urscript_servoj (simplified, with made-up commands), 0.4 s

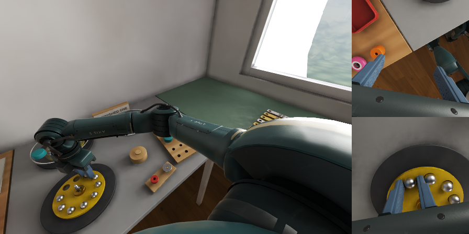R joints 73 5 -80 70 -109 91 116, 501 26 32, 0 1 -100, -80 -60 -1, 24. L joints 111 69 -96 137 -75 94 -155, 300 240 185, 0 0 -100, -69 -72 1, 88. Torso joints 348. Base. Head -41 38. Camera 95 -56 489, 60 -52 -61, -65 -76 0
right: servoj([1.2772, 0.0829, -1.3988, 1.2185, -1.8959, 1.5945, 2.0300])
right: rq_move(198)
left: servoj([1.9415, 1.2023, -1.6806, 2.3926, -1.3016, 1.6322, -2.7128])
left: rq_move(50)
set_torso([0.348])
set_base([0.000, 0.000, 0.0000])
set_head([-0.7095, 0.6581])

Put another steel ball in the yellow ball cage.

right: servoj([1.3120, 0.0879, -1.3775, 1.2378, -1.8710, 1.6334, 2.0392])
set_base([0.000, 0.000, 0.0001])
